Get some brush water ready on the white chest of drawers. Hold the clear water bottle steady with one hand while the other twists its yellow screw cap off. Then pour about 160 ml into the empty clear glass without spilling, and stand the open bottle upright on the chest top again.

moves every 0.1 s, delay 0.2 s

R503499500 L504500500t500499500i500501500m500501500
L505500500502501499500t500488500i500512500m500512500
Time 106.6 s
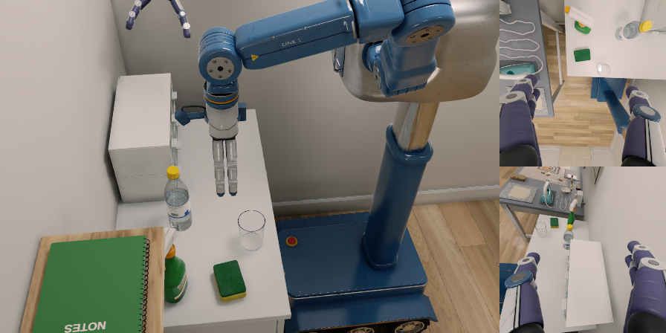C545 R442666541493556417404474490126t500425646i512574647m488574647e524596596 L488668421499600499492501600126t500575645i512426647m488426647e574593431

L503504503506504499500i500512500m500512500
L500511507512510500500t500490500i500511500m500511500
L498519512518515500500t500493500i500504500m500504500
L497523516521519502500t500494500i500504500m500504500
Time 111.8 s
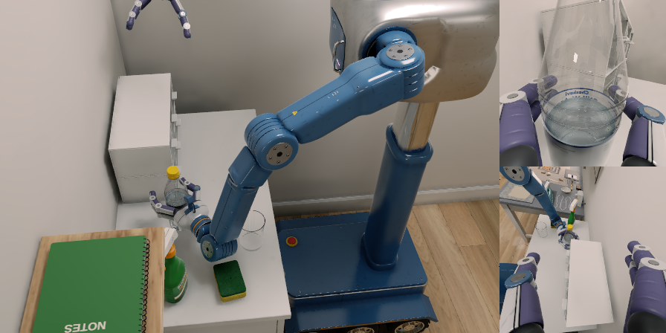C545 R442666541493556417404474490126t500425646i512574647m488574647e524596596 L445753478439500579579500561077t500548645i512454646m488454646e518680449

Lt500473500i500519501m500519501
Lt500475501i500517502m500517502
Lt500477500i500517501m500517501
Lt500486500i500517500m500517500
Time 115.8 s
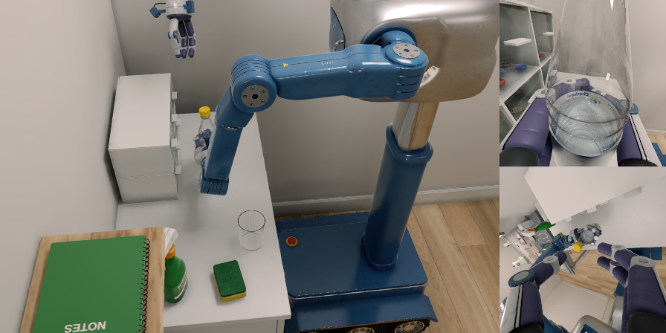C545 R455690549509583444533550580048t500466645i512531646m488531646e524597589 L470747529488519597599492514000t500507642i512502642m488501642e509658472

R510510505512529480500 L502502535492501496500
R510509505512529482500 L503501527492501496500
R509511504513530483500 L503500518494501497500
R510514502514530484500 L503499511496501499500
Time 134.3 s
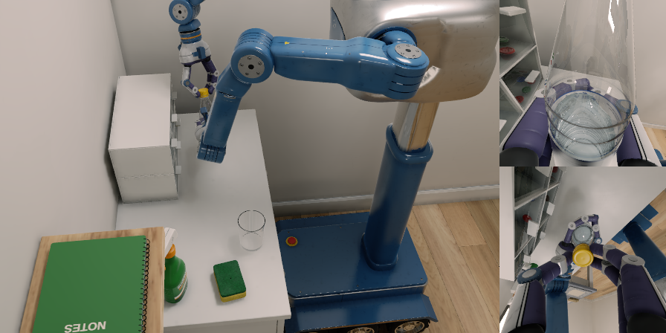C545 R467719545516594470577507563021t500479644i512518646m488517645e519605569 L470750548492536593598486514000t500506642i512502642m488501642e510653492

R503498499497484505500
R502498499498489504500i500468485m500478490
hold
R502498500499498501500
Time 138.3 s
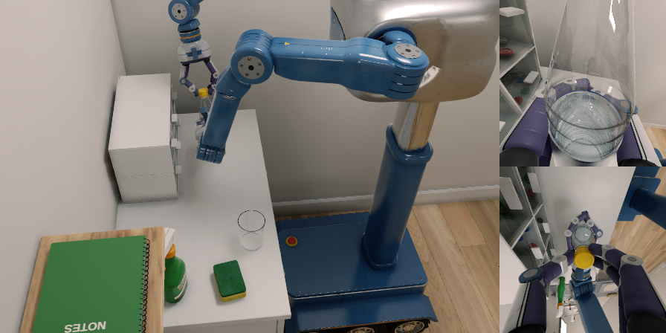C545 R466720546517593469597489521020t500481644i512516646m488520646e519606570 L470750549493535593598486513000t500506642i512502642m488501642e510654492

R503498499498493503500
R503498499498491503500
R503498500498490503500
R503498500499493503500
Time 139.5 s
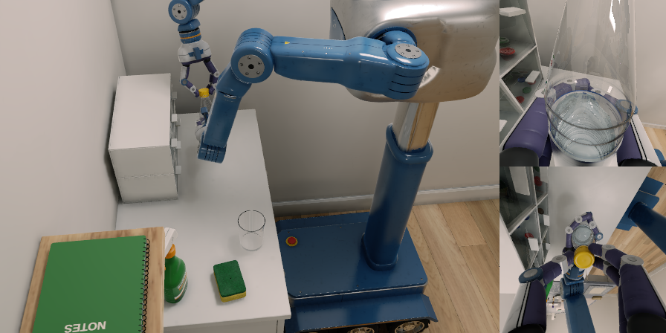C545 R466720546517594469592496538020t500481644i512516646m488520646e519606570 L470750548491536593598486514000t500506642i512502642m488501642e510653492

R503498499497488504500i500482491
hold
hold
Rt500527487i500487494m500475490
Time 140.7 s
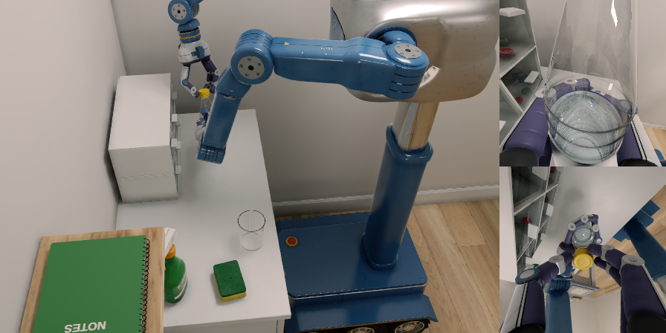C545 R466719546517593469580505560027t500476645i512515645m488525647e519606570 L470750548492535593598486513000t500506642i512502642m488501642e510654492

Rt500501500i500500501
R503499500500502500500i500498500
R504498500502514496500
R505497499505527493500
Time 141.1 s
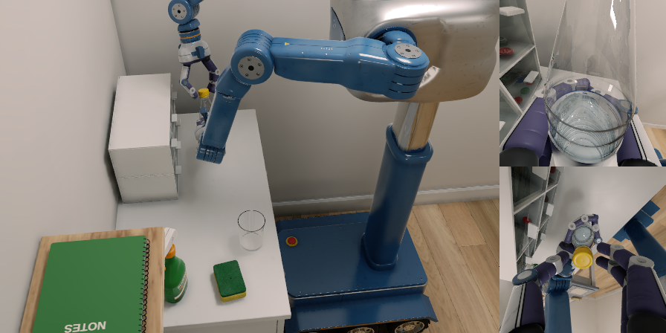C545 R466719546517593469580506560040t500471646i512529647m488528647e519606570 L470750549493535593598485513000t500506642i512502642m488501642e510654492

R505498499506533491500
R504498499506531492500
R503498500503520495500
R503498499501507498500
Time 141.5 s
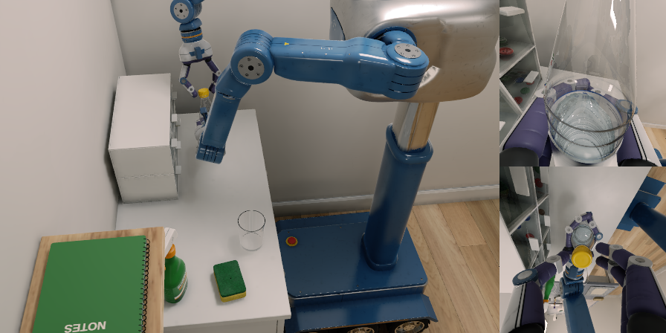C545 R467719546515594469595495531039t500472645i512527647m488528647e520605570 L470750549493535593598485513000t500506642i512502642m488501642e510654492

R503499499
hold
hold
hold
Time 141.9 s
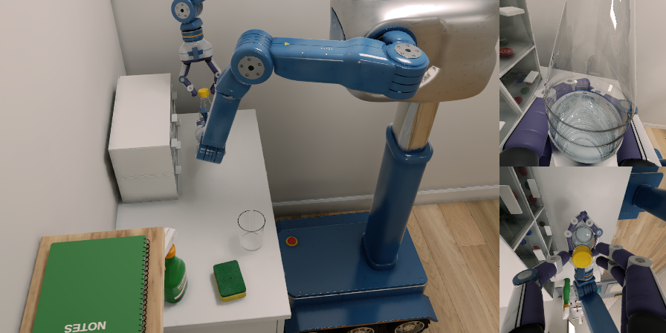C545 R467719546514594470599489513039t500472645i512527647m488528647e520604569 L470750549493535593598485513000t500506642i512502642m488501642e510654492

Rt500505500i500495500m500495500
R502499499
Rt500505500i500495500m500495500
Rt500505500i500495500m500495500
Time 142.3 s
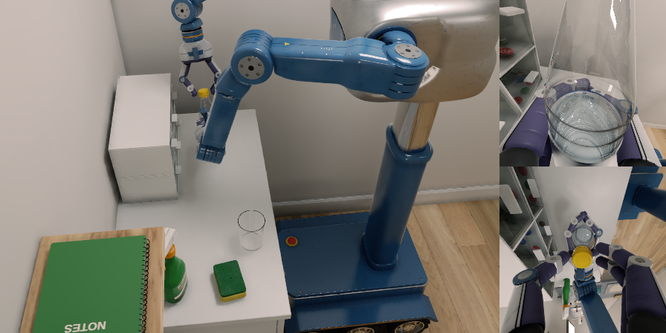C545 R467719546514594470599490513037t500473645i512526647m488527647e520604569 L470750548493535593598485513000t500506642i512502642m488501642e510654492

Rt500505500i500495500m500495500
Rt500499500i500495500m500495500
Rt500499500i500495500m500500499
Ri500495500m500500499
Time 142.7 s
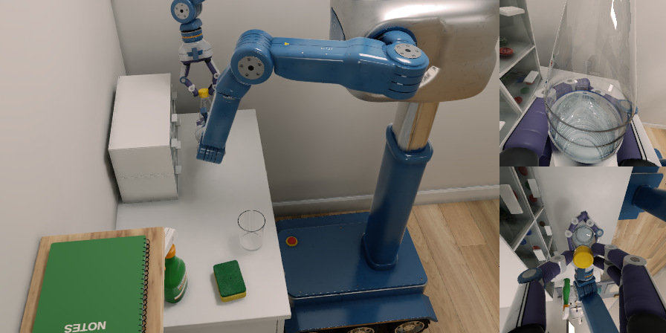C545 R467719546514594470599489513026t500478646i512520647m488521647e520604569 L470750548493535593598485513000t500506642i512502642m488501642e510654492

Rt500502499i500500499m500498499
Rt500516494i500490496m500487496
Rt500524490i500484493m500481494
Rt500526488i500481492m500479492
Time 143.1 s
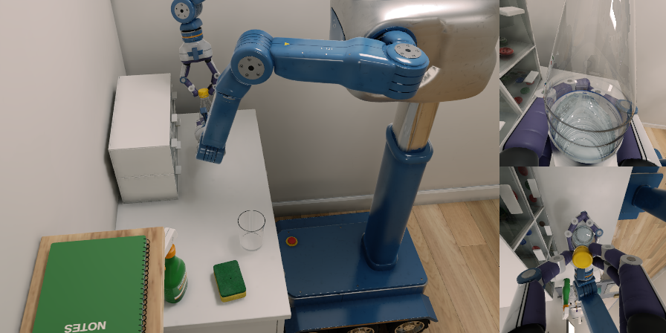C545 R467719546514594470599489514026t500476646i512517647m488521646e520604569 L470750549493535593598485513000t500506642i512502642m488501642e510654492

Rt500527488i500481492m500477492
R503498499499496501500t500528486i500480491m500475490
R503498498498493503500t500531484i500478490m500473488
R503498499498492503500t500534481i500476488m500470486
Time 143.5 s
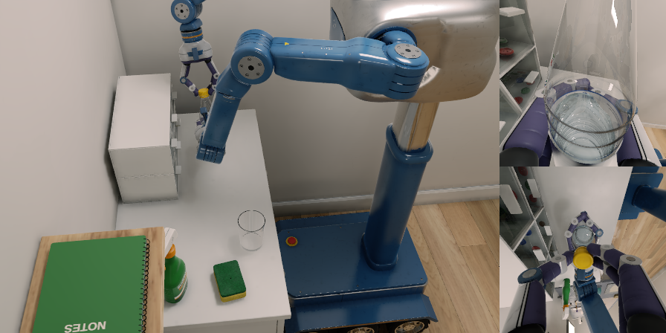C545 R467719546514594470599489513020t500479645i512514646m488520646e520604569 L470750548493535593598486513000t500506642i512502642m488501642e510654492

R503498499499492503500t500535480m500469485
R503498499499491503500
R503498499498489504500
R503498499498487504500
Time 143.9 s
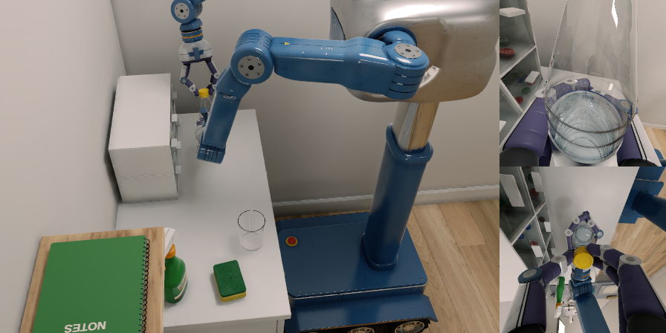C545 R467719546514594470597493523020t500480645i512514645m488519646e520604569 L470750548492535593598486513000t500506642i512502642m488501642e510654492

R502498499498486505500
R502498499497486505500
R503498499497487505500
R503498499498491503500i500482491m500467484
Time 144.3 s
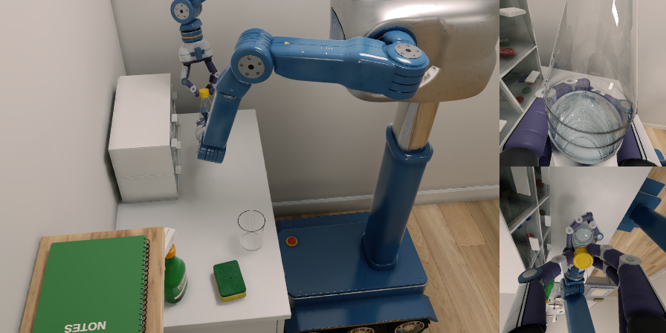C545 R467719546514594470592499540019t500480644i512512645m488520646e520605569 L470750548491535593598486514000t500506642i512502642m488501642e510653492

hold
Rt500533481i500484492
hold
Rt500526487i500488494m500474489
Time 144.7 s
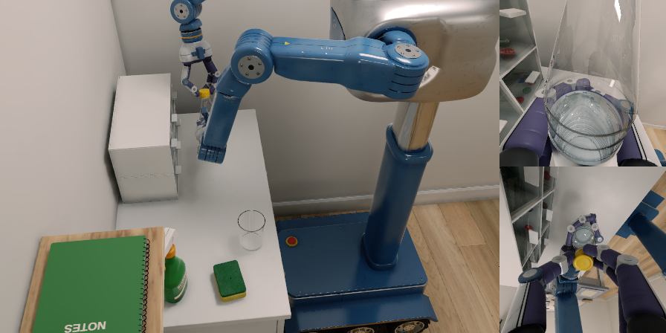C545 R467719546515594470587503550016t500481644i512508644m488520646e520605569 L470750548491535593598487514000t500506642i512502642m488501642e510653492

Rt500509497i500496499m500491498
Rt500499500i500501500m500501500
Rt500497500i500503500m500503500
Rt500496500i500504500m500505500
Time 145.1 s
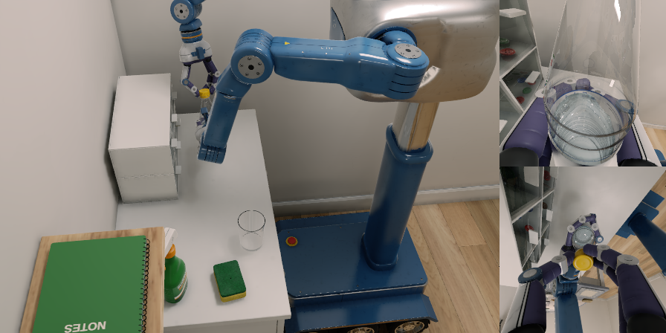C545 R467719546515594470587503550017t500480644i512509644m488520647e520605569 L470750548491535593598487514000t500506642i512502642m488501642e510653492

Rt500492500i500515501m500507499
Rt500491501i500518502m500504500
Rt500497501i500518502
Ri500507501
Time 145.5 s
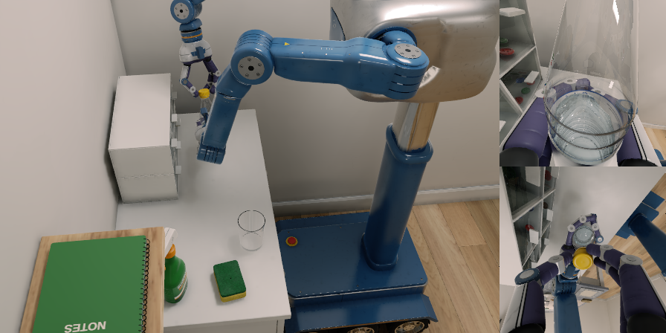C545 R466719546514594470586503550029t500475645i512515645m488525647e520605569 L470750548492534594598486513000t500506642i512502642m488501642e510654492

Ri500500501
R503499499500501500500i500497500
R504498498502509498500
R505497497504518495500
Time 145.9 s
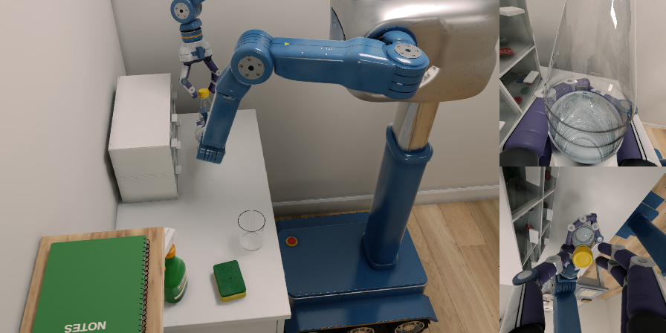C545 R467719546514594470586503551040t500471646i512530647m488527647e520605569 L470750549493535593598485513000t500506642i512502642m488501642e510654492

R505498497504522493500
R504499498504522493500
R503499499502513496500
hold
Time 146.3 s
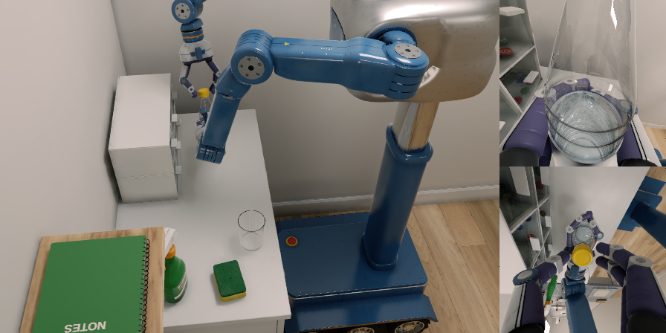C545 R467719545514595471595496530039t500472646i512528647m488527647e521604568 L470750548493535593598485513000t500506642i512502642m488501642e510654492

hold
R503499500500500500500t500505500i500495500m500495500
hold
R502499500t500505500i500495500m500494500
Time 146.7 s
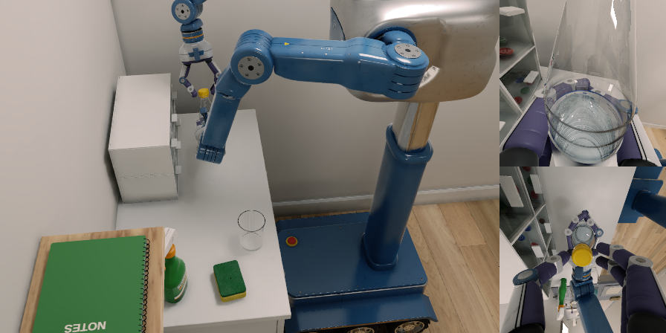C545 R467719545514595471598492519039t500472646i512528647m488527647e521604567 L470750549493535593598485513000t500506642i512502642m488501642e510654492

Rt500505500i500495500m500494500
Rt500505500i500495500m500495500
Rt500501500i500495500m500494500
Rt500500499i500495500m500499499
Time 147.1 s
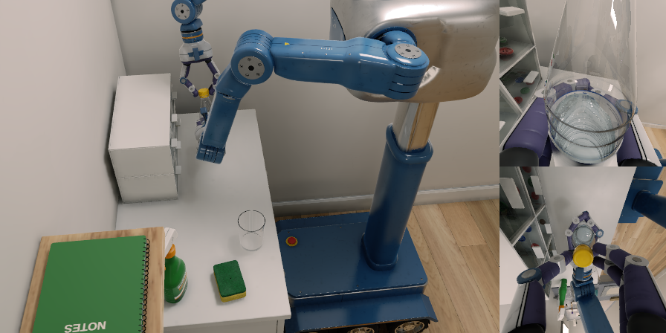C545 R467719545514595472598491518027t500477646i512522647m488521647e521604568 L470750548493535593598485513000t500506642i512502642m488501642e510654492

Rt500509497i500495499m500494498
Rt500524490i500486494m500484493
Rt500536481i500476488m500473488
Rt500538478i500472486m500470486
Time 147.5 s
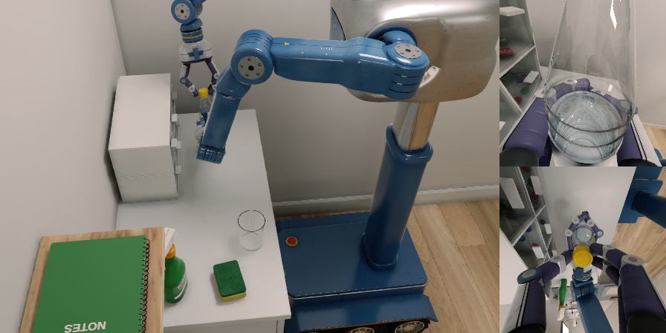C545 R467719545514595472598491519025t500477646i512518647m488520647e521604568 L470750549493535593598485513000t500506642i512502642m488501642e510654492

Rt500535481i500475488m500472487
Rt500536479i500473487m500470486 Li500518489
R503499499499497501500
R503499499499494502500
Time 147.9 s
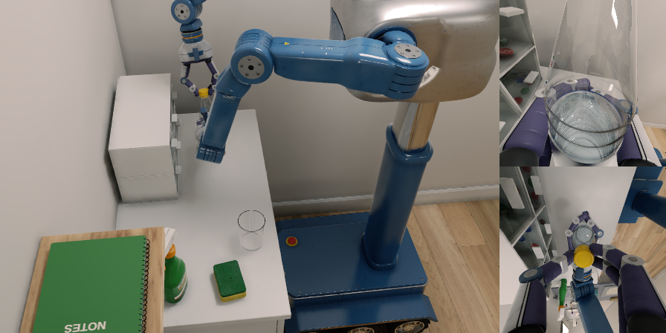C545 R467719545514595472598491519021t500480645i512517646m488519646e521604568 L470750549493535593598486513000t500506642i512502642m488501642e510654492

R503498499499493503500 L503498501500500499500
R503498499498492503500t500531484i500477490m500474489
R504498499498490503500t500529485i500478490m500475489
R503498499498489504500t500532483i500476489m500473488
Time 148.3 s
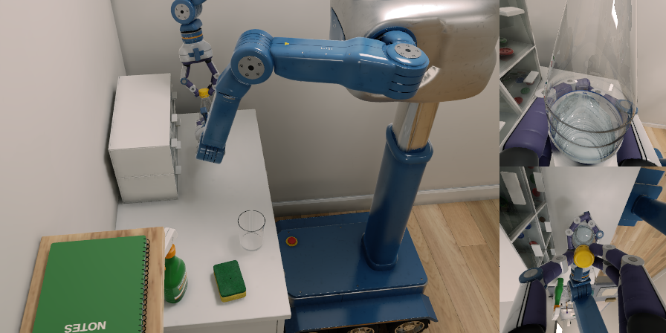C545 R467719545514595472597494525020t500481645i512517646m488519646e521604567 L470750549493535593598486513000t500506642i512502642m488501642e510654492

R503498499498487504500t500536480i500473487m500470486
R503498499498486504500
R503498499498486505500
R503498499498487505500
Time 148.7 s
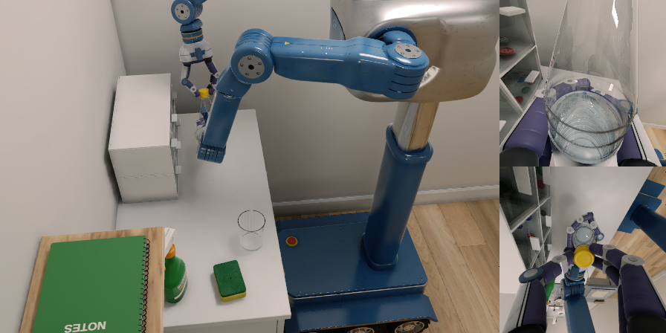C545 R467719545514595471592499539020t500481645i512517646m488519646e521604568 L470751548492535593598486514000t500506642i512502642m488501642e510653492

hold
R503498500499496501500
hold
hold
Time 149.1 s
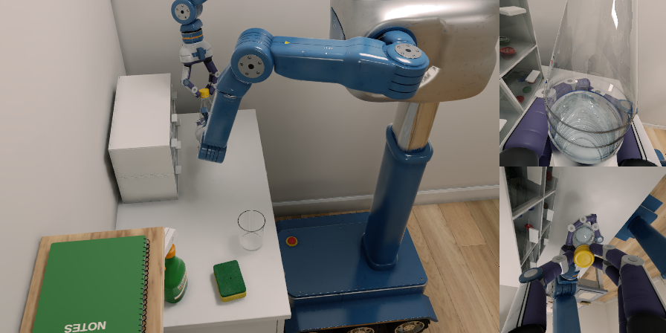C545 R467719545513595472585503552020t500481645i512517646m488519646e521604567 L470751548491536593598486515000t500506642i512502642m488501642e510653492

R503498499499493503500
R503498499498488504500
R503498499498486504500
R503498499498487504500
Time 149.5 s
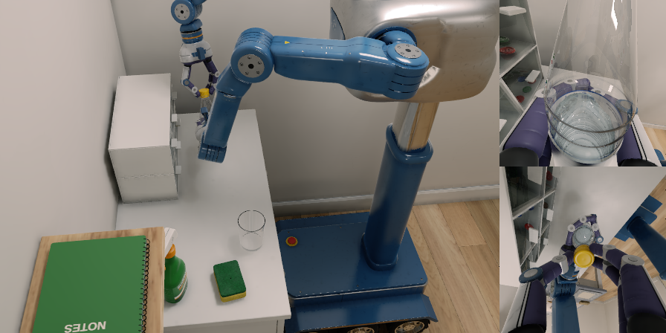C545 R467719545514595471585503553020t500481645i512517646m488519646e521604567 L470751548491536593598486515000t500506642i512502642m488501642e510653492

R503498499498492503500
hold
hold
hold
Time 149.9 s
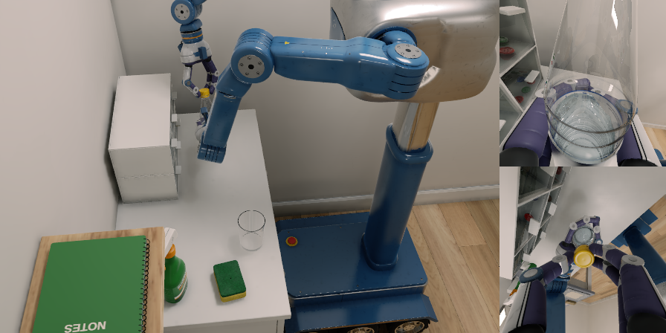C545 R467719545514595472575509565020t500481645i512517646m488519646e521604567 L470751548492536593598486514000t500506642i512502642m488501642e510653492

hold
hold
R504498499
hold
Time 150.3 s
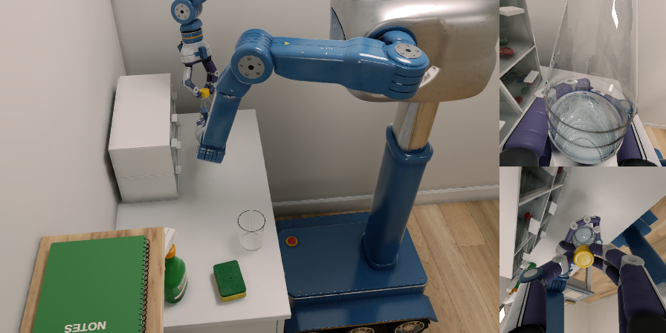C545 R467719545514595471574509566020t500481645i512517646m488519646e521604568 L470751548492535593598486513000t500506642i512502642m488501642e510654492

hold
R503498499497478507500
R503498498494457513500
R504497498492450515500
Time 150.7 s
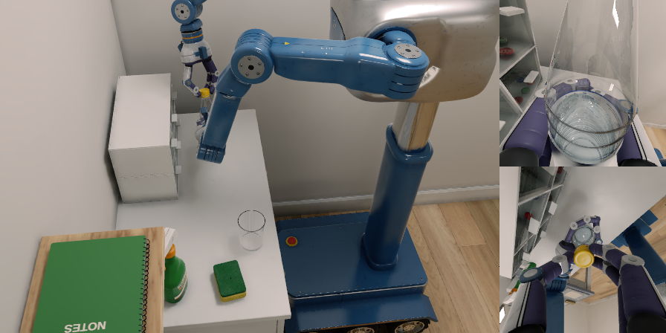C545 R467719545514595471574509566020t500481645i512517646m488519646e521604567 L470750548492535593598486513000t500506642i512502642m488501642e510654492

R504497498492449515500
R504498498492450516500
R504498499492450516500
R505497499492449515500
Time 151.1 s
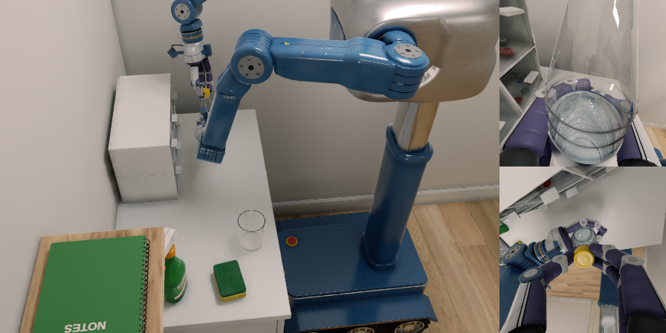C545 R467719545514595472523525594020t500481645i512517646m488519646e521604567 L470750548493535593598486513000t500506642i512502642m488501642e510654492

R505497499492449515500
R504498499492450515500
R504498499492450515500
R505498500492449515500
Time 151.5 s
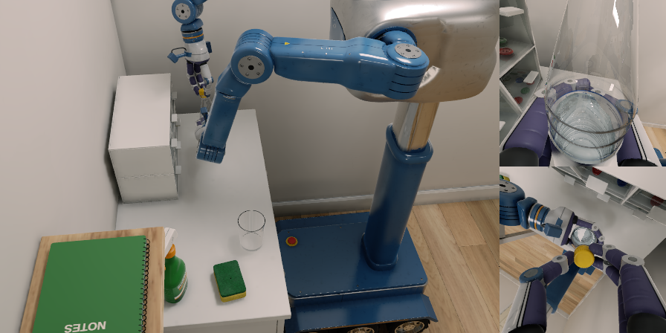C545 R467718544514595471439531573020t500481645i512517646m488519647e522604567 L470750548493535593598486513000t500506642i512502642m488501642e510654492

R505498500493450515500
R504498500492450516500
R504498500492450515500t500534481i500473486m500468485
R504498500492449515500
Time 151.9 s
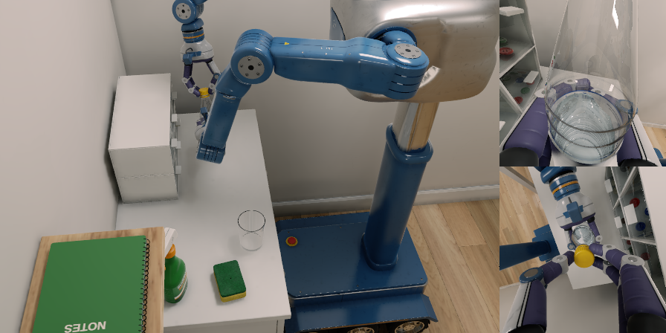C545 R468718545514595472402517508020t500481645i512517646m488520647e522604567 L470751549493535593598486513000t500506642i512502642m488501642e510654492

R504498500493449515500
R503498500493450515500
R503498500492449515500
R503498500492449515500
